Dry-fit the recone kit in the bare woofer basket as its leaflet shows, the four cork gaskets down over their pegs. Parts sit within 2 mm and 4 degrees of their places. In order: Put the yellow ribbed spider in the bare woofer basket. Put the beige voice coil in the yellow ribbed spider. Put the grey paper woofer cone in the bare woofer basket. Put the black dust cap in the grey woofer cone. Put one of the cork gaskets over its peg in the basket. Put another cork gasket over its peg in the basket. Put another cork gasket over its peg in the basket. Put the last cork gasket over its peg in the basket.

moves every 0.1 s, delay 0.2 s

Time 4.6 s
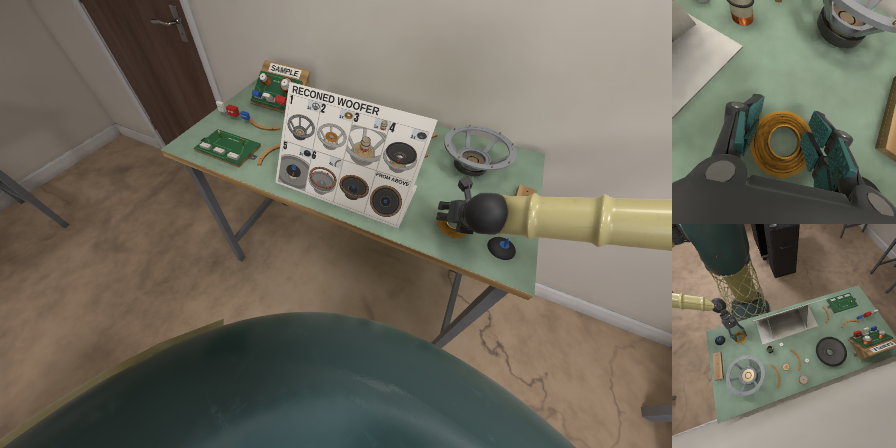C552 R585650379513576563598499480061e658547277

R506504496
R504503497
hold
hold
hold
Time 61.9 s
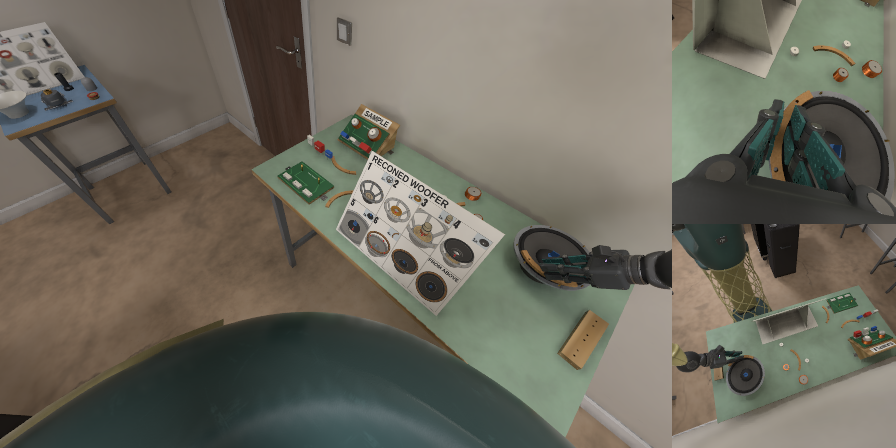C552 R644663342452576543567500574013e657515259

hold
hold
R499501500
R500503500
R500505500
R499506500
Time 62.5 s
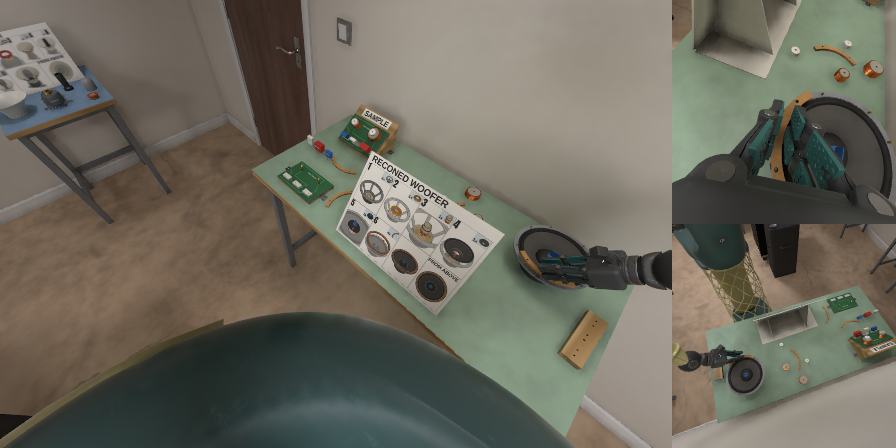C552 R643664342452576543567500574013e657516259

R499505500
hold
hold
R499500500500500499510
R499499500500500500508
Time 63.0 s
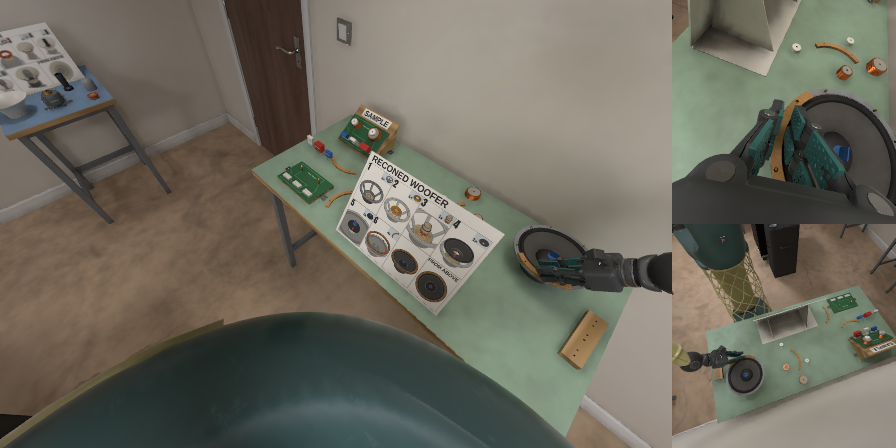C552 R643666342452576543567500574013e658517259

hold
hold
R500499500
hold
hold
hold
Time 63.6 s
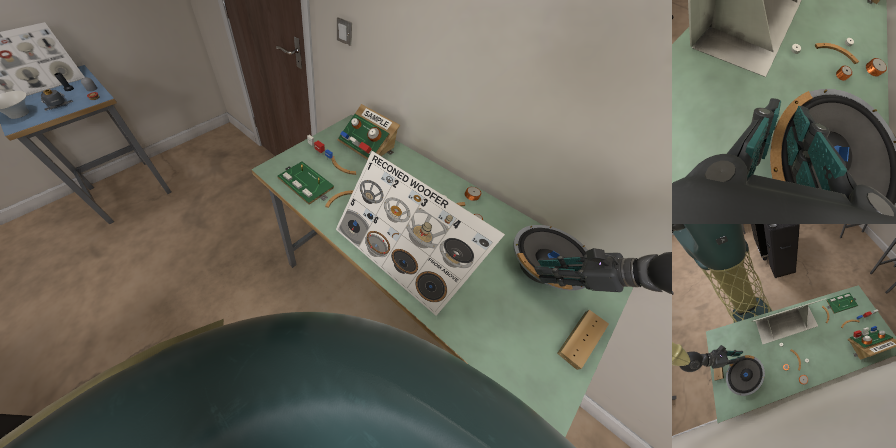C552 R644665342452576543567500574021e658517259

hold
R499495500
R499490500
R499484500
R499481500
R500482501
R500488500
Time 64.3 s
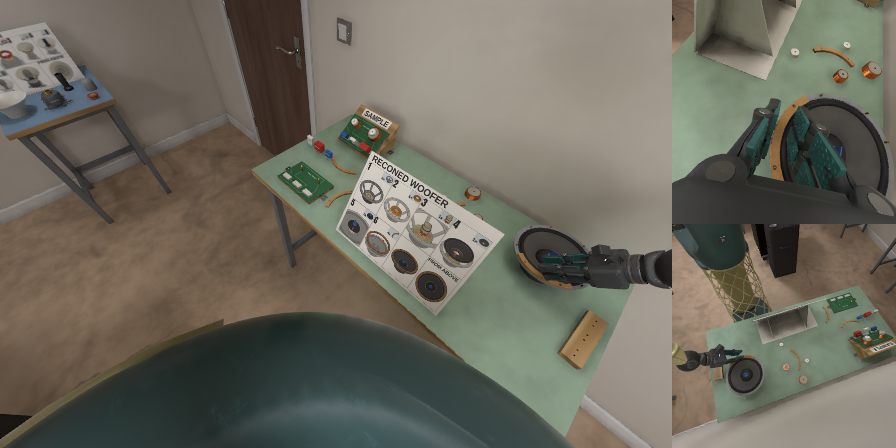C552 R643659342452576543567500574021e656512258

R500494500
hold
hold
B500500501
B502500508
B506500522
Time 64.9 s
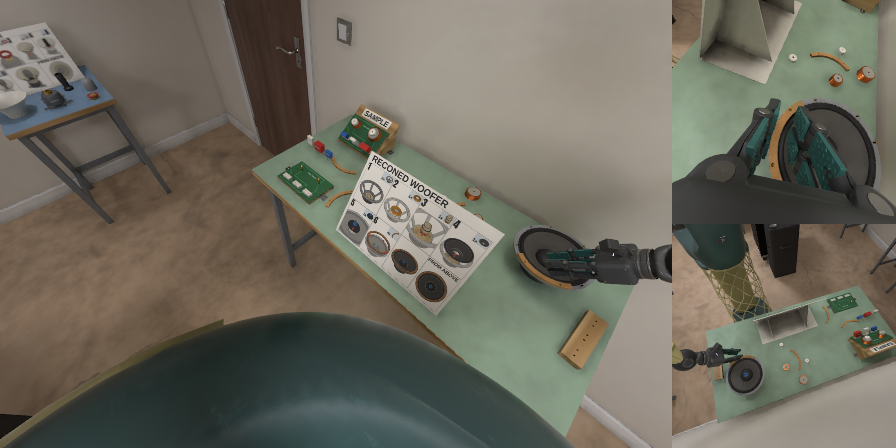C552 R643656342452576543567500574021e654509257

R499500503 B510500537
B513501551
R498501503499499499500 B516501562
B518501567
B518501570
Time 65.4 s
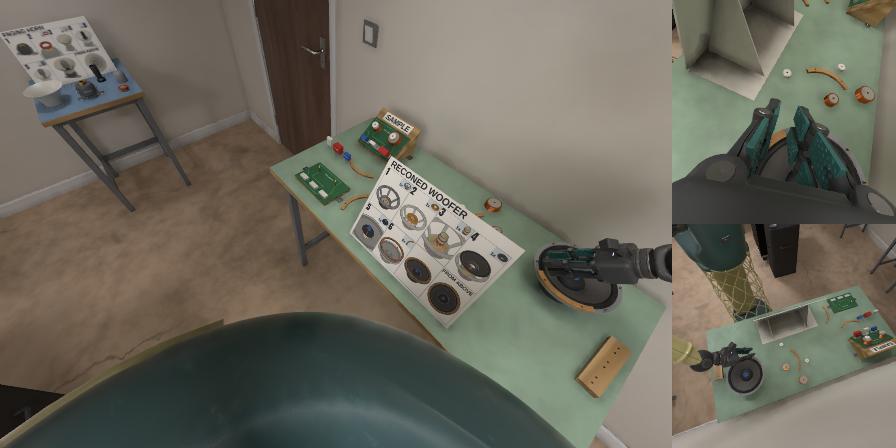C552 R643656342452576544567500574021e654509258

B518501570
B518501566
B516501558
B513501547
B509501532
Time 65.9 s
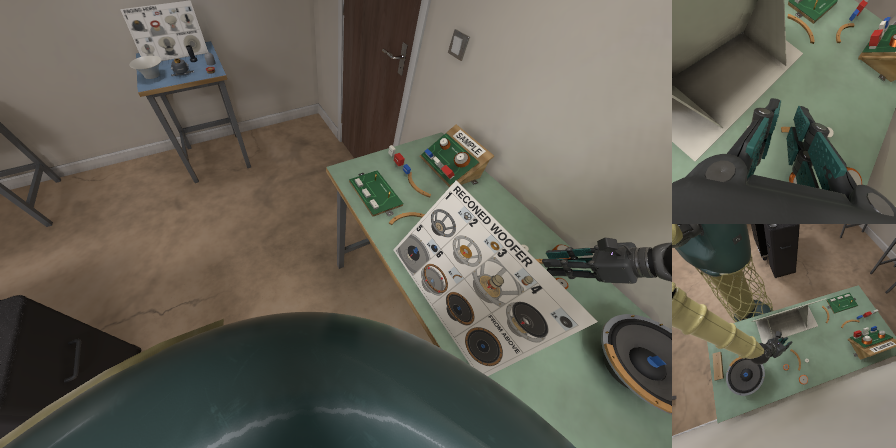C552 R643656342452577542566500575021e653509262

R500498498 B504500515
R501498496501501500500
hold
R500500499
hold
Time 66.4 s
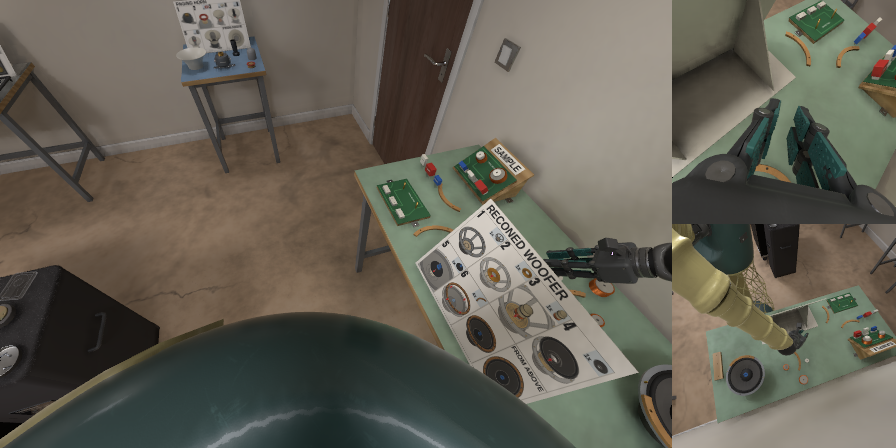C552 R644656342452577543567500574021e654509257

hold
hold
hold
hold
hold
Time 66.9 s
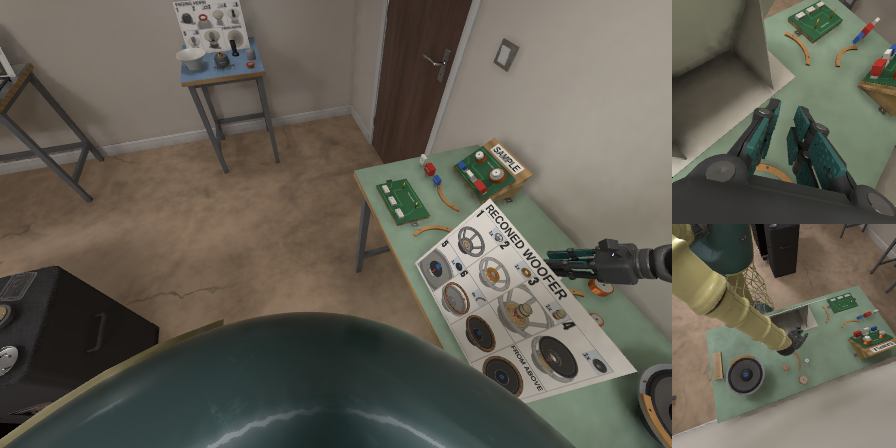C552 R643656342452577543567499574021e654509257

R498495504500501500511
R496491508499503499500
R492490518499505499500
R487493528499505499500
R484497538499506498500
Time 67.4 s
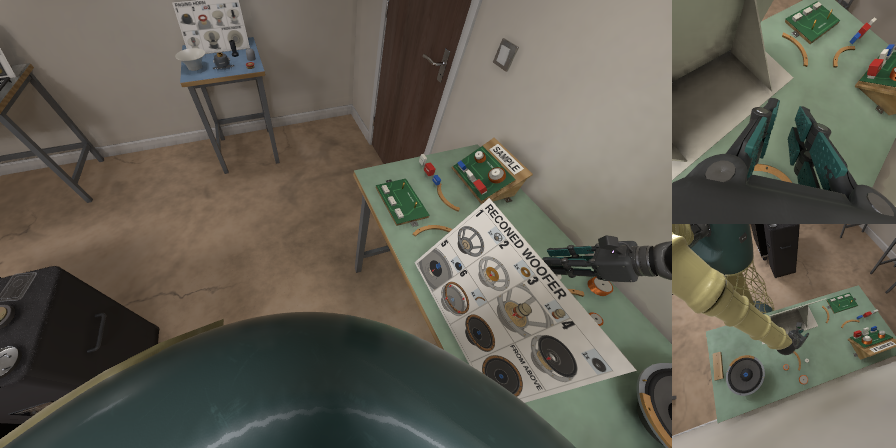C552 R642654344454577544569500572032e652507260

R482500544499506498500
R481502546498507498500
R480503548499507499500
R480504548499506499500
R480505547499506498500
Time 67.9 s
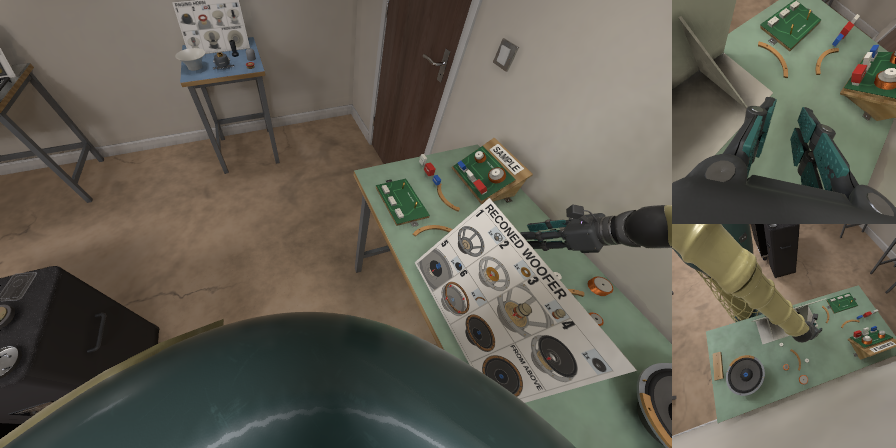C552 R634653364461579546576500565032e644507273

R480505548499506498500
R480506548499507499500
R480505548499507499500
R481506548499507498500
R481507548499507498500
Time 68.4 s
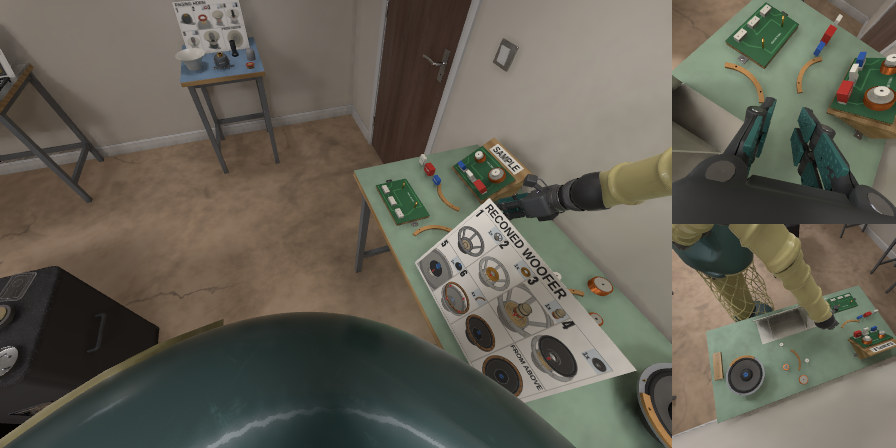C552 R623656393468582548584500554032e626512298

R480509548499507499500
R481512546499506498500
R482514545499506498500
R483519542499506499500
R485523536499506499500
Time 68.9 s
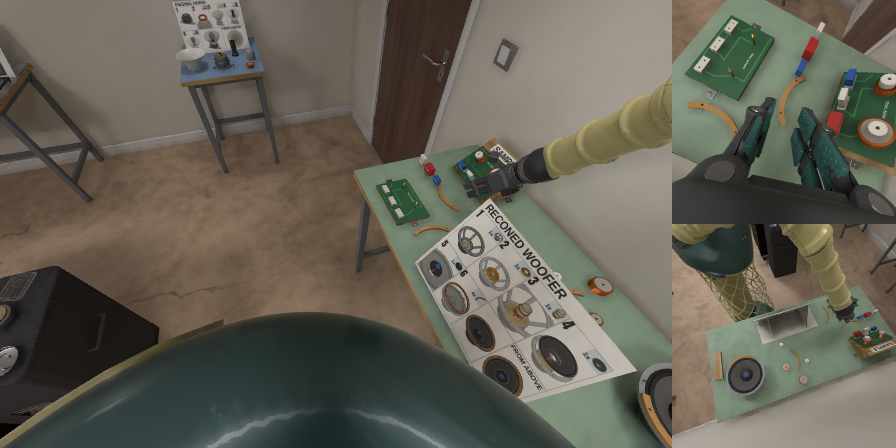C552 R612661419476584549590500544032e603522318

R489526527500505499500
R494527518501503499500
R498524509
R499520503500501499500
R500515501
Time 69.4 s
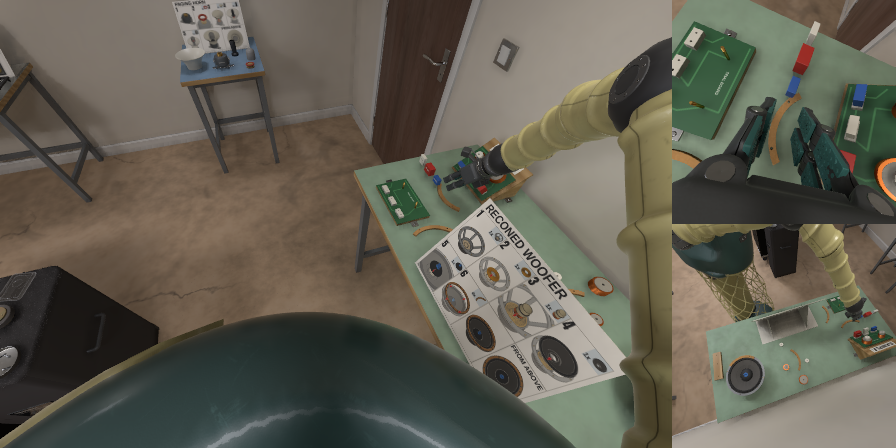C552 R606674434480585549593500537032e593539328

R500511500
R501507500
R501504500
hold
hold
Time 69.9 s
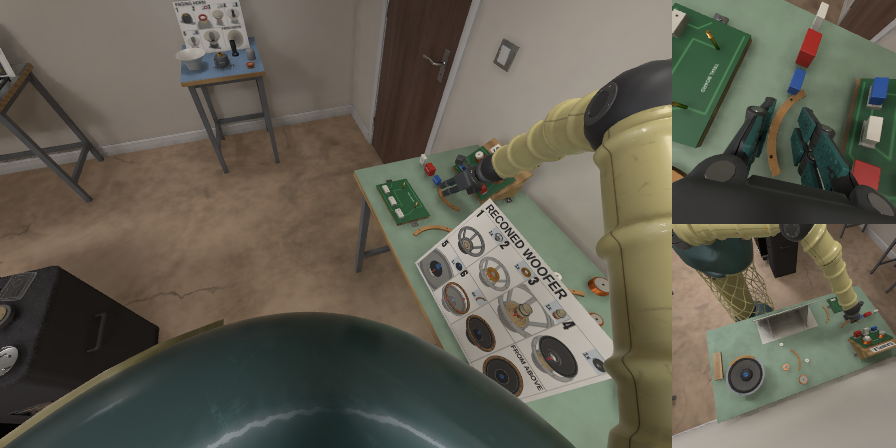C552 R606681435481585549593499537032e593544329

hold
R497504500
R495509501
R494514502500501500500
R496514501
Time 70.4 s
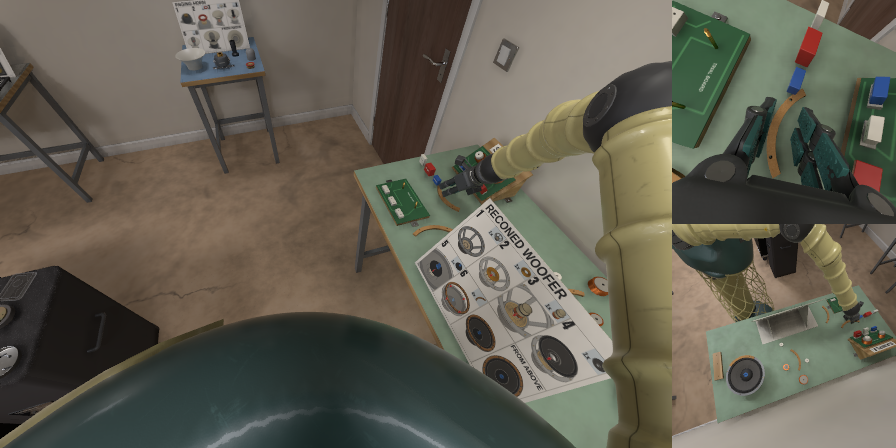C552 R605682435481585549593499537032e593545330

R498511500
R500505500
hold
hold
hold
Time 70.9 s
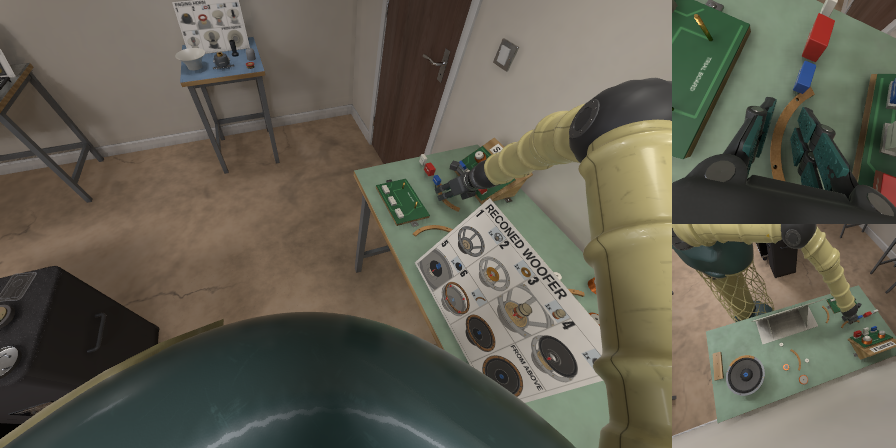C552 R604688435482585549593499536032e593549330

R500500500500500500475
hold
hold
hold
R501498497
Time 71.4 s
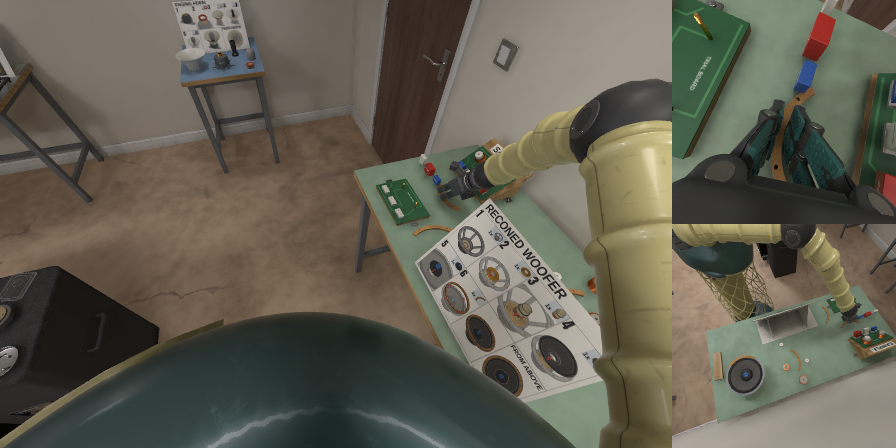C552 R604688435482585549593499536012e593549330

R504496492
R508494488
R510493485
R508488487500502501500
R505481492500505500500
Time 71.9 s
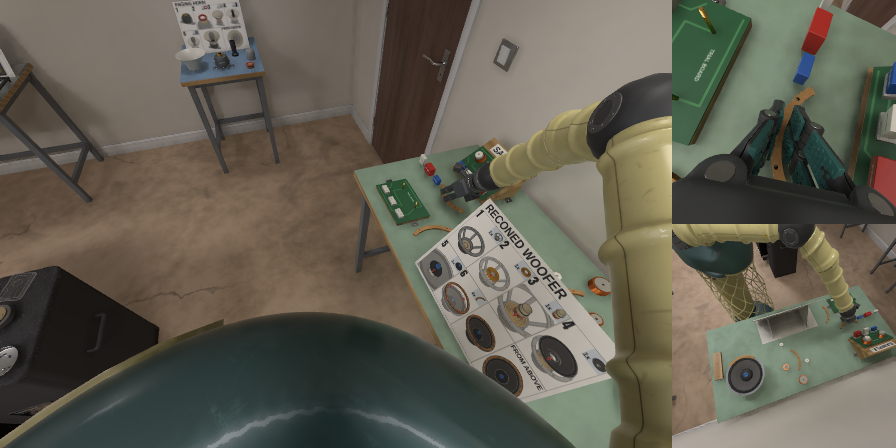C552 R607686431482585550593499536012e598545327

R505471494500508500500
R508464492499513500500
R515463488499516500500
R520467484500518500500
R523471481500518500500
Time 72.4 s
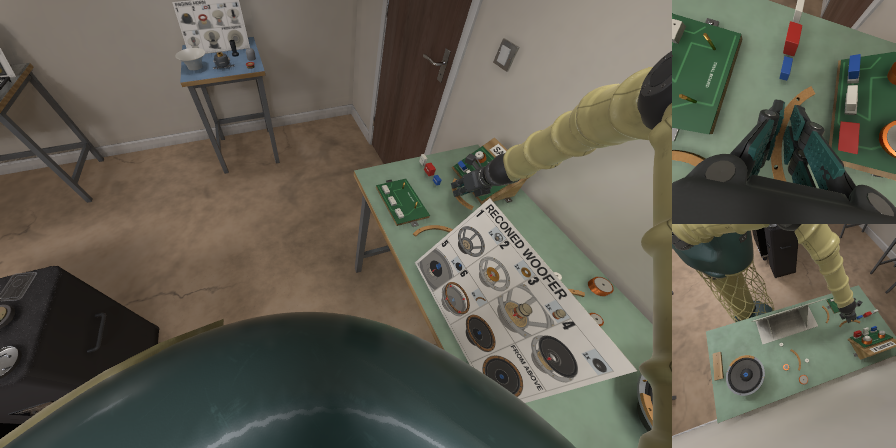C552 R612670426491585552599500517012e598528323

R525475478499518500500
R527480476499518500500
R527483475500519499500
R529485473500519499500
R530487471499518500500
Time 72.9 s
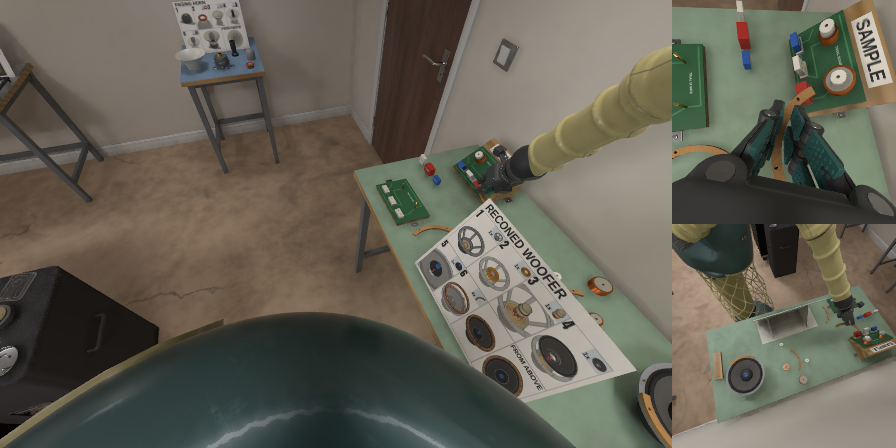C552 R626657413510585552598500482012e602512314

R531489470499518500500
R529490471500518500500
R529492468500519500500
R531494467500519500500
R531494467499518499500
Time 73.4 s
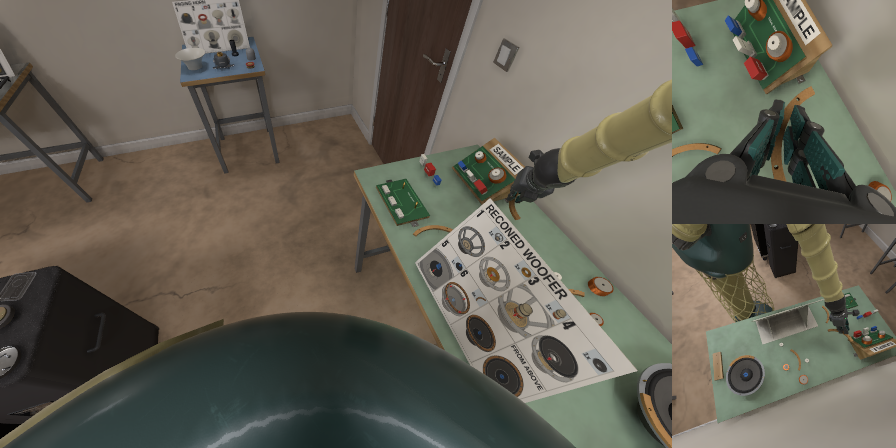C552 R642651397527585546586500449012e610504304

R529495466499518499500e504490490
R528495466499519500500e504491490
R528495466500519500500e506492490
R529497465500519500500e505493491
R528497464499518499500
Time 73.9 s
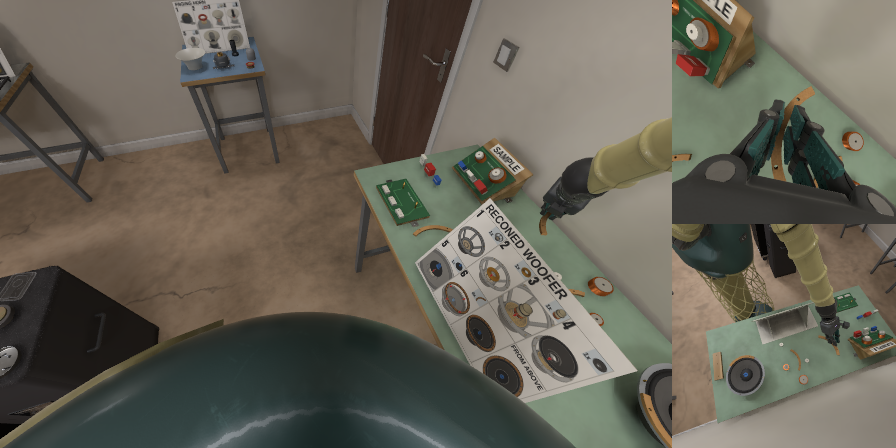C552 R659648378541585533563500422012e615499297

R527496464499518499500
R525496465500519500500
R525497464500519500500
R525498463499518499500e507496491
R523497463499518499500e506497491
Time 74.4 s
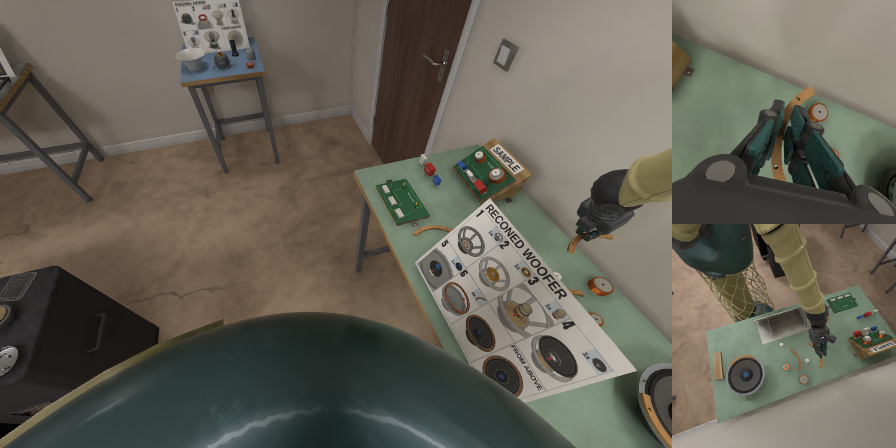C552 R672647360549585519535500406012e619496292

R522497464499519500500e509497489
R521497463500519500500e511498488
R521497462500518500500e511498488
R520498462499518500500e511499487
R519497463499519500500e512500486
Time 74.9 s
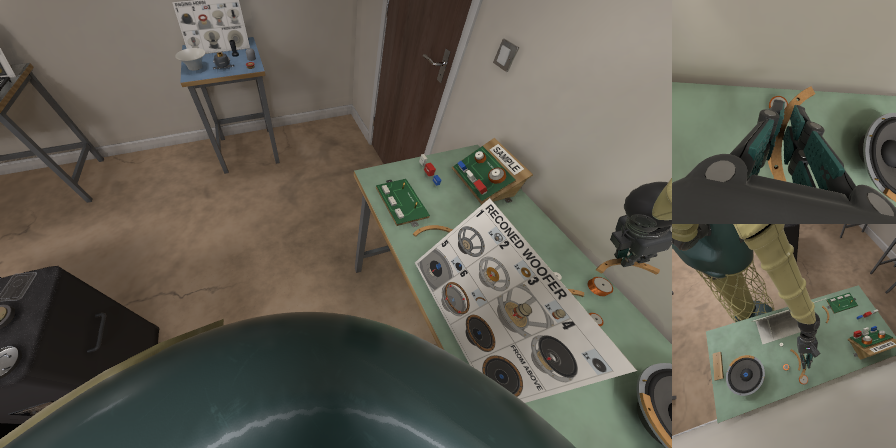C552 R686646337553585499498500400012e625494284

R518498463500519499500e513500486
R518498462500518499500e513500486
R518498461499518500500e513501486
R517499462499519500500
R516499462500519500500
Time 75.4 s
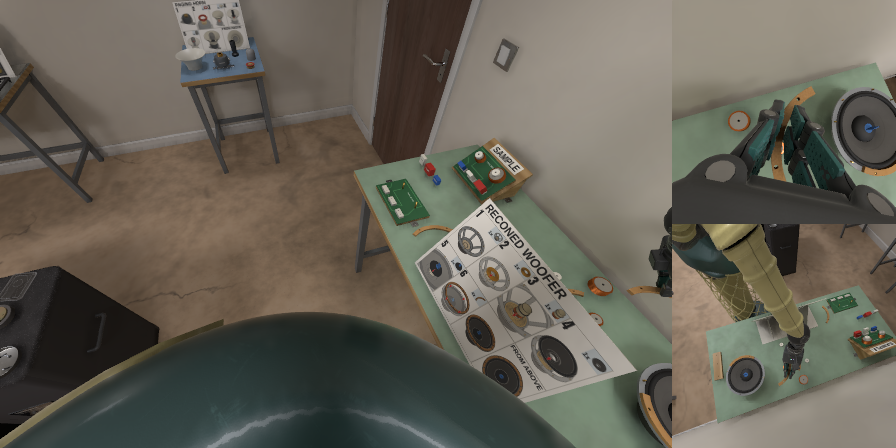C552 R696645316549585480463500407012e632493276

R515500462500518500500
R515501461500518500500
R515502460499519500500
R514503461499519500500
R513504462499518499500
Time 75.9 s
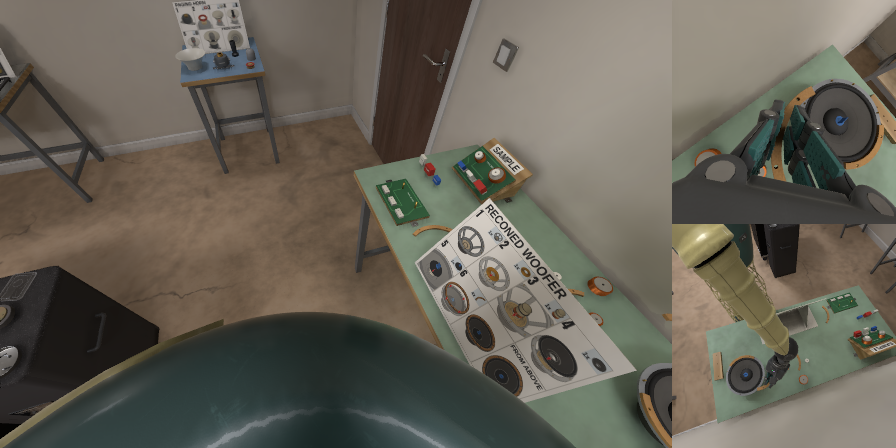C552 R705645294539585465433500426012e640495266

R513507462500518499500
R512509462500518500500
R511513465500516500500
R509517470500514500500
R506520479499510500500
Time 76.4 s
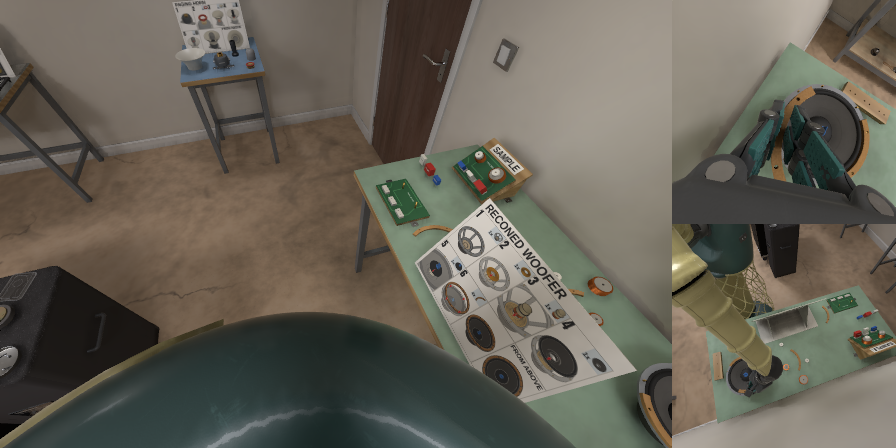C552 R712650274525585454412500452012e649500257

R503520488499506500500
R500517495
R499512499
R499508500
R499504501
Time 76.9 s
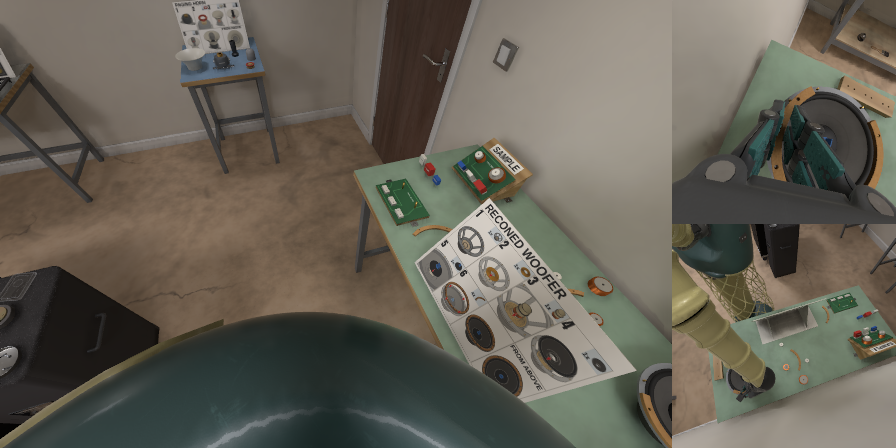C552 R713660267519585450408499462011e654508257

R499502501
hold
hold
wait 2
R499499500500500500522
hold
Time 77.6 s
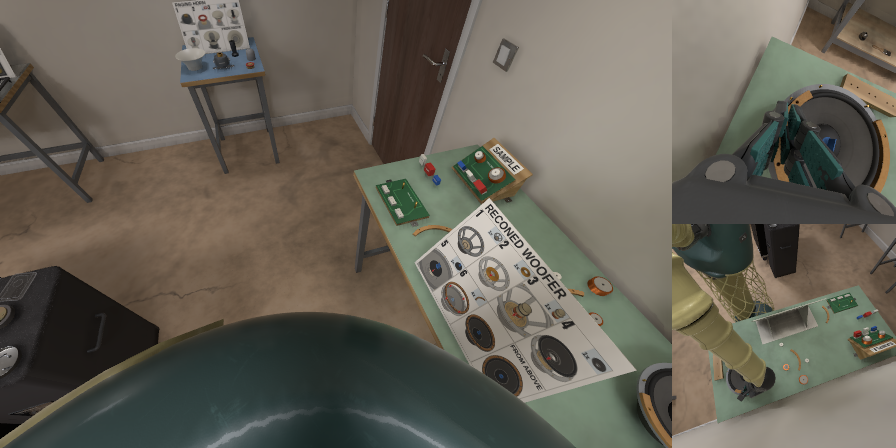C552 R713662267520585451408499462004e654509258

hold
hold
hold
hold
R499504500500499499500
R498508499501498499500
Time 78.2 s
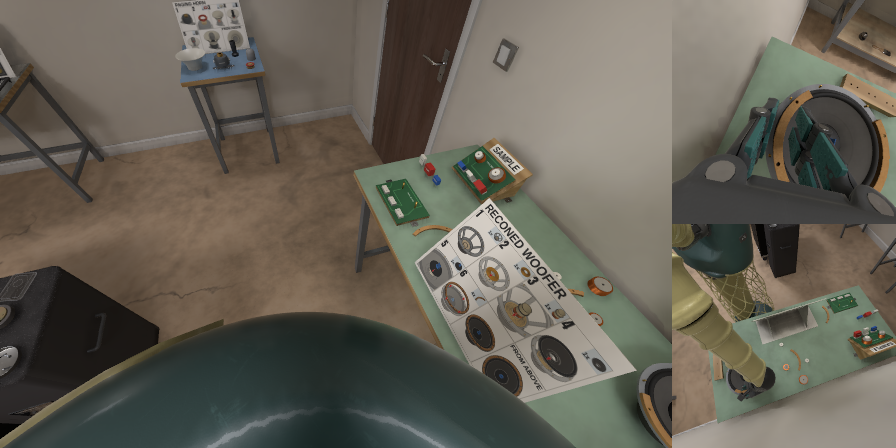C552 R713661267520585451408499462026e654509258

R497509499
R498507500500499500500
R499505500
R500503500
hold
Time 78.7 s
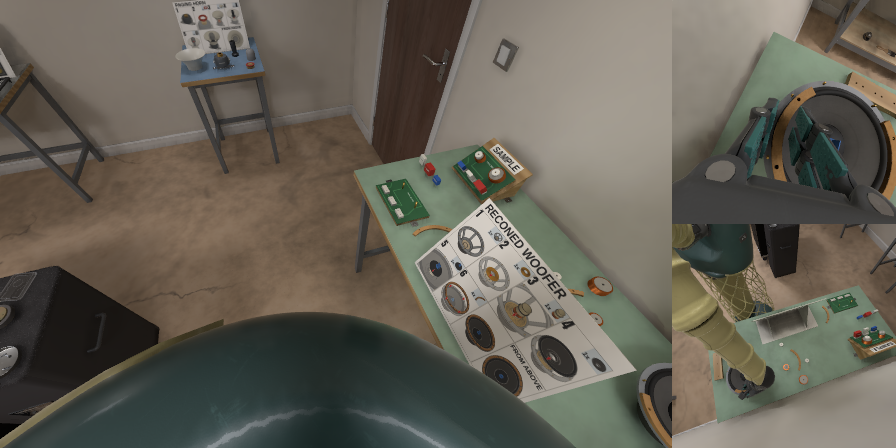C552 R713666267521585451409500459026e654511260

hold
R499499500
hold
R499499500500500499481
hold
R499499500500500500500
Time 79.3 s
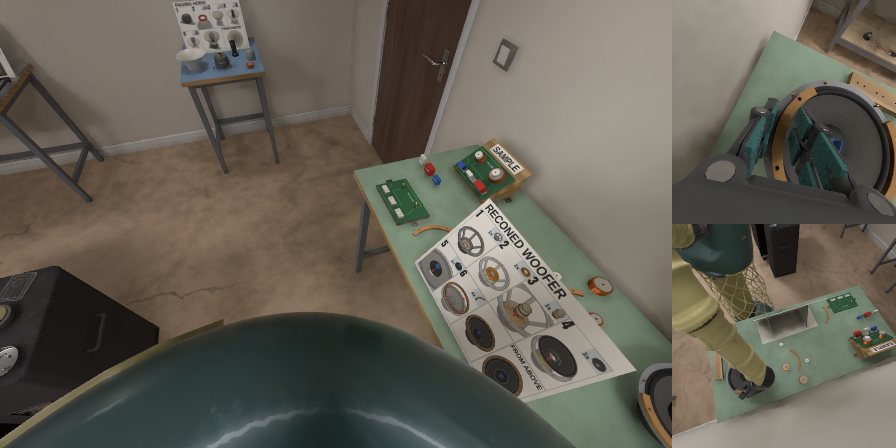C552 R713666267521585451409500459026e654512260

hold
hold
R499496501
R499492501500501500500
R498491501
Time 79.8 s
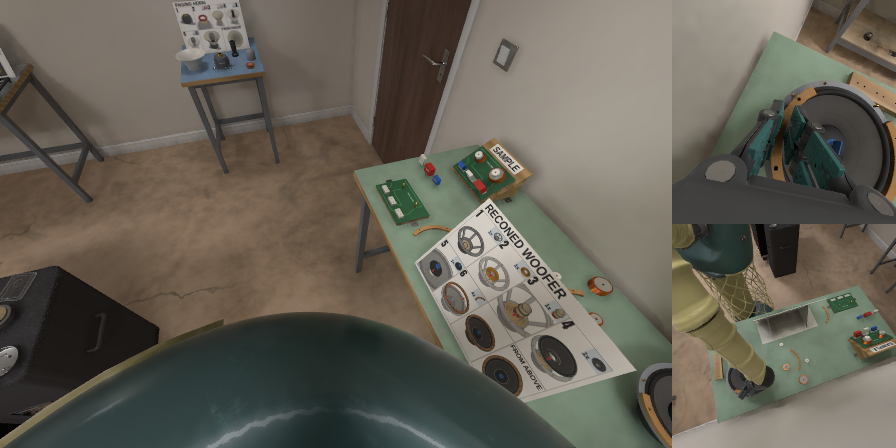C552 R713666267522585451409500459013e654511260

R498493500500502500500
R499496500
hold
R499499501
R499499500
